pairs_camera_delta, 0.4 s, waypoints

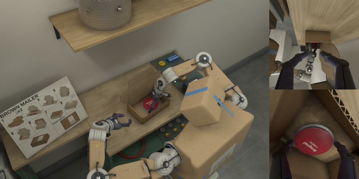R 110 93 1584, -28 60 75, -16 74 -66, 120, tips 0 -69 147, 0 67 147. L -50 163 1354, 54 -14 83, -77 -47 42, 34, tips 0 26 146, 0 -25 147. Base. Camera 1269, 0 -66 -75

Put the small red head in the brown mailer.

R: position x=+0 y=-7 z=-8 rotation rx=+0.3 ry=+0.1 rz=-0.1 grip=+7 thumb thumb_x=+0 thumb_y=-4 thumb_z=-1 index index_x=+0 index_y=+8 index_z=-1 | L: position x=+0 y=+0 z=+0 grip=-1 index index_x=+0 index_y=+0 index_z=+0 | base forward=+0 left=+0 turn_left=+0.0
